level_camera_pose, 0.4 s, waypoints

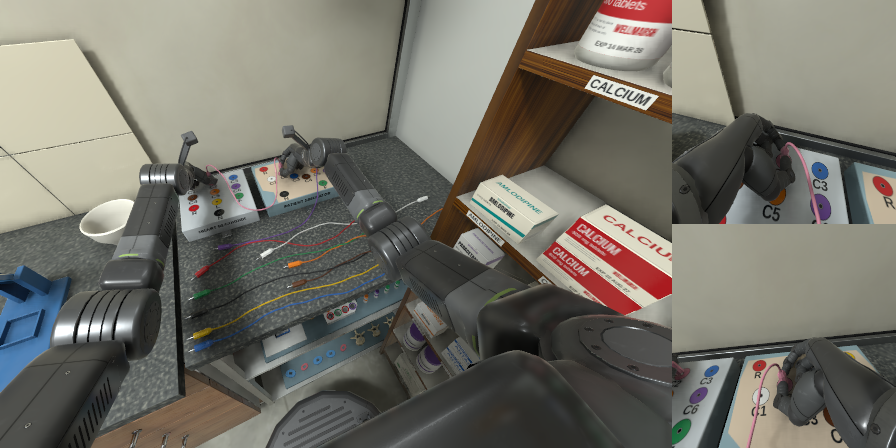R -169 482 650, -68 74 -2, -8 -5 100, 2, tips 17 34 106, 20 57 109, 7 45 63, -10 43 56, -22 41 51. L -366 479 605, 37 75 55, 82 2 -58, 2, tips 19 -35 106, 19 -59 108, 7 -45 63, -10 -43 56, -22 -42 51. Base. Camera 537, 0 75 66, 100 0 0
R458621413432574498492495600002t500500500i500500500m500500500r500500500l500500500 L408620401537575555582502442002t500500500i500500500m500500500r500500500l500500500 B500500500

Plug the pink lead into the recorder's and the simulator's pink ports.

R458621413432574498492495600009t500495500i499506500m500500501l500500501 L408620401537575554582502442008t501505500i501495500m500501501
